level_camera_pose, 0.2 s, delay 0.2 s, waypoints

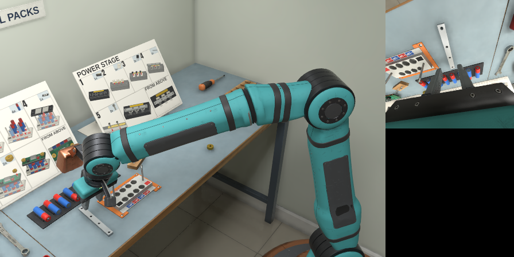R -287 769 802, -28 92 25, -68 -1 -73, 36. Camera 850, 0 55 84, 100 1 0
R428692451472592525432499427036

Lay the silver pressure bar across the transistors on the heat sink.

R428701450471592526432500427036
